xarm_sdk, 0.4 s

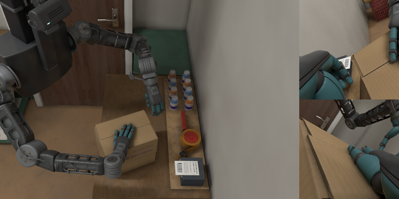R 528 11 156, -19 41 -89, -36 82 45, 30, tips 54 104 74, 25 144 95, 4 155 101, -18 146 96. L 541 211 261, -2 0 -100, -90 44 2, 43, tips 15 -18 124, 21 -76 125, 4 -76 125, -12 -75 122. Base. Camera 1058 -552 1398, -37 54 -76, 79 61 5
right.set_servo_cartesian([527.6, 11.3, 155.7, 153.4, -0.6, -156.1])
right.set_gripper_position(266)
right.move_thumb(54.5, 104.1, 74.2)
right.move_index(25.4, 143.6, 94.8)
right.move_middle(4.1, 154.6, 100.5)
right.move_ring(-17.6, 145.5, 96.1)
left.set_servo_cartesian([541.0, 210.7, 260.6, 178.8, -0.3, -116.2])
left.set_gripper_position(379)
left.move_thumb(14.9, -18.0, 124.3)
left.move_index(21.2, -75.8, 125.5)
left.move_middle(4.3, -76.0, 125.4)
left.move_ring(-12.3, -75.3, 121.6)
base.move(0.0, 0.0, 0.0)

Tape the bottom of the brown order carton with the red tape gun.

right.set_servo_cartesian([526.6, 10.6, 150.0, 154.0, -0.6, -156.3])
right.set_gripper_position(261)
right.move_thumb(56.7, 103.1, 74.9)
right.move_index(27.2, 142.9, 97.5)
right.move_middle(5.1, 151.7, 103.7)
right.move_ring(-17.8, 143.6, 98.5)
left.set_servo_cartesian([601.3, 291.5, 249.8, 179.1, 0.2, -87.5])
left.set_gripper_position(388)
left.move_thumb(14.9, -17.7, 124.1)
left.move_index(21.2, -75.9, 125.3)
left.move_middle(4.3, -76.6, 125.4)
left.move_ring(-12.3, -76.0, 121.6)
base.move(0.1, 0.0, 0.0)
